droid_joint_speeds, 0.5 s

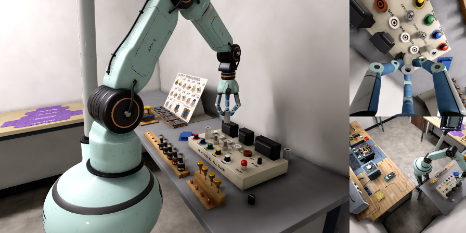R joints -16 24 99 -3 49 -94, 474 136 187, 1 -1 -100, -38 93 -1, 21, tips 0 -19 146, 17 9 146, -15 9 146. Torso joints 284. Base. Camera -104 -574 493, 39 86 -33, 90 -43 -5

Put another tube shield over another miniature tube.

[-0.01, -0.21, 0.50, -0.02, -0.29, 0.03, 0.95, 0.000, 0.000, 0.000, 0.000, 0.000, 0.000, 0.000, 0.000, 0.000, 0.000, 0.000, 0.000, 0.000]
